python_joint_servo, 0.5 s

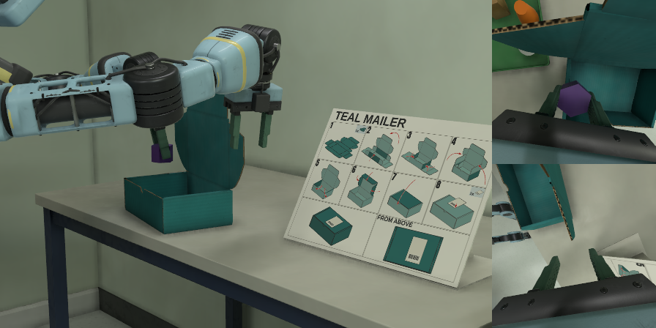R joints 126 27 -76 59 95 -102 -57, 645 -215 982, -3 17 -98, 100 1 -3, 56. L joints 114 27 -72 96 74 -99 60, 569 108 918, 21 -2 -98, -9 -100 0, 46. Torso joints 344. Base. Camera -61 -1662 1235, 43 89 -18, 90 -44 -1
right.servo_j([2.197, 0.479, -1.331, 1.030, 1.653, -1.774, -0.987])
right.gripper.move(0.056)
left.servo_j([1.983, 0.463, -1.252, 1.671, 1.283, -1.734, 1.044])
left.gripper.move(0.046)
torso.move(0.344)
base.move(0.000, 0.000, 0.000)

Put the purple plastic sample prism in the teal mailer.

right.servo_j([2.197, 0.479, -1.330, 1.031, 1.653, -1.773, -0.986])
left.servo_j([2.017, 0.087, -1.291, 1.332, 1.198, -1.721, 1.162])
left.gripper.move(0.036)
